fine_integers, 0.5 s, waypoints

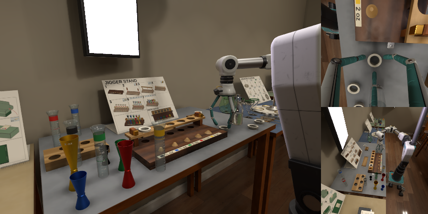R 448 -181 34, -1 0 -100, 94 -34 -1, 64, tips 0 -38 200, 33 19 199, -34 19 199. Base. Camera -118 486 308, 86 -46 -21, -48 -88 -3
44787,-18108,3427,-25704,-17985,67,6376,0,-3828,19970,3290,1890,19922,-3358,1909,19923,0,0,0

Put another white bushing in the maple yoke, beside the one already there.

44704,-17931,1655,-25705,-17982,27,6372,0,-3822,19974,3322,1898,19927,-3445,1935,19926,-2,12,-1
